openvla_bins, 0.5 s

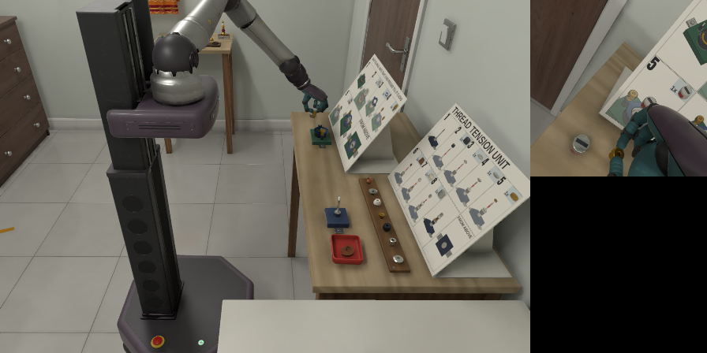R 201 -252 1617, -1 82 57, 100 0 1, 4, tips 18 33 107, 18 59 108, 6 45 63, -10 42 56, -22 42 51. Base. Camera 1563, 1 -82 -57

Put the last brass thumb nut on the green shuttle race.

130 127 90 128 128 128 0 128 128 128 128 128 128 128 128 128 128 128 128 128 128 128 128 128 128
